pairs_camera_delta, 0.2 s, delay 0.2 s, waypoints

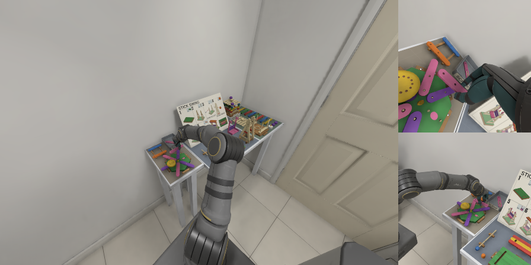R -134 95 847, 5 77 64, -62 -48 62, 8, tips 13 24 105, 13 53 106, 6 37 57. Base. Camera 1441, 0 -80 -60

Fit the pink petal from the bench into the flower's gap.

position x=+61 y=+28 z=-1 rotation rx=+0.5 ry=+1.3 rz=-0.9 grip=-8 thumb thumb_x=+1 thumb_y=+6 thumb_z=-1 index index_x=+1 index_y=-6 index_z=-1 middle middle_x=+0 middle_y=+0 middle_z=+1 | base forward=+0 left=+0 turn_left=+0.0
